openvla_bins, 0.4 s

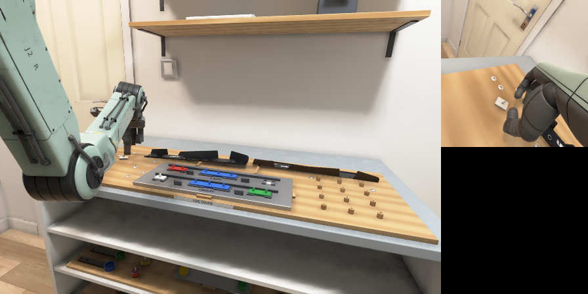R -333 17 906, -11 92 37, -22 -38 90, 12, tips 23 34 129, 23 78 130, 8 52 90, -14 48 79. Base. Camera 312, 3 -96 -27

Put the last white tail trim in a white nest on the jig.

114 143 134 129 128 127 27 128 128 128 128 128 128 128 128 128 128 128 128 128 128 128
